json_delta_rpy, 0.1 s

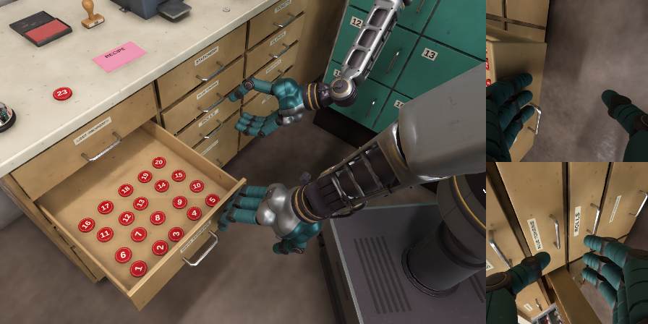R 654 -495 59, 83 -30 -46, -35 36 -86, 64, tips 0 -48 232, 37 44 235, 0 44 235, -37 44 235. L 662 -43 43, 37 -22 -90, -78 46 -43, 140, tips 0 85 232, 37 -79 235, 0 -83 235, -37 -83 235. Camera 794 364 899, -11 -60 -79, -99 11 6

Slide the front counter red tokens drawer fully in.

{"right": {"position": {"x": -0.2, "y": -0.3, "z": 0.0}, "grip": 0.21, "thumb": {"thumb_x": 0.0, "thumb_y": 3.6, "thumb_z": 0.0}, "index": {"index_x": 0.0, "index_y": -3.9, "index_z": 0.0}, "middle": {"middle_x": 0.0, "middle_y": -3.9, "middle_z": 0.0}, "ring": {"ring_x": 0.0, "ring_y": -3.9, "ring_z": 0.0}}, "left": {"position": {"x": 15.8, "y": -16.2, "z": -2.1}, "rotation": {"roll": -0.7, "pitch": -0.7, "yaw": -0.1}}}
